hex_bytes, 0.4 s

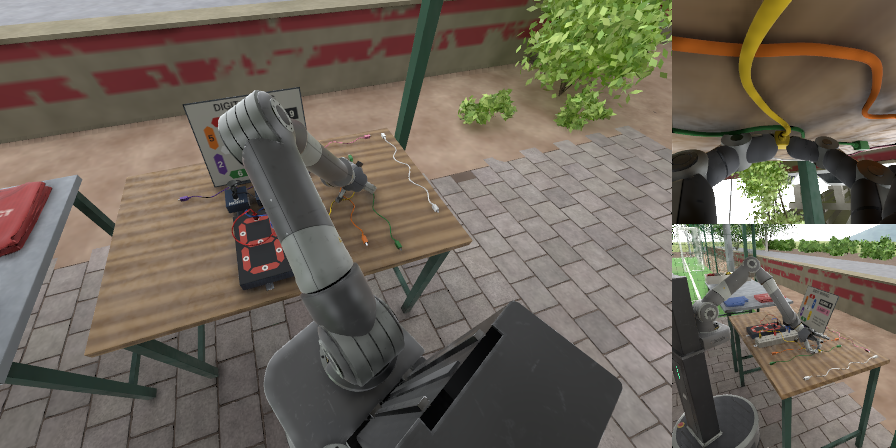R 107 749 787, 39 70 60, -76 -12 64, 7, tips 0 -18 157, 30 125 157, 0 12 159, -30 120 161. Base. Head -41 53. Camera 1559, 0 80 60, 100 0 0

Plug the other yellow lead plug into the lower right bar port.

800800800800800800FFF8008087EA8007E78198007E87E880078B85A800800800800800
